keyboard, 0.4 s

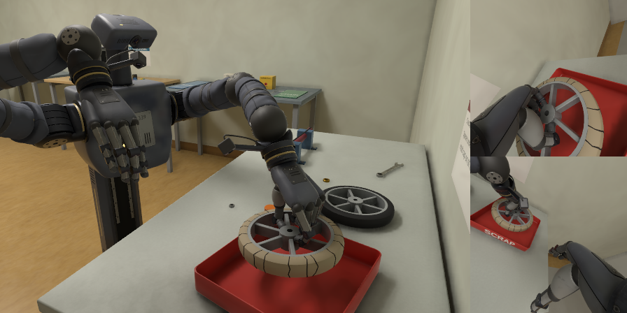R -196 212 547, 0 100 0, 67 0 -75, 96, tips 15 -12 123, 21 106 124, 4 106 125, -13 107 122, -28 104 102. L 104 350 514, 3 100 -5, -45 5 89, 19, tips 18 -23 107, 18 -68 107, 6 -45 63, -10 -43 56, -22 -42 51. Base. Camera 434, 0 35 94, 100 0 0

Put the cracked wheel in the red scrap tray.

L> f5 s1 x15
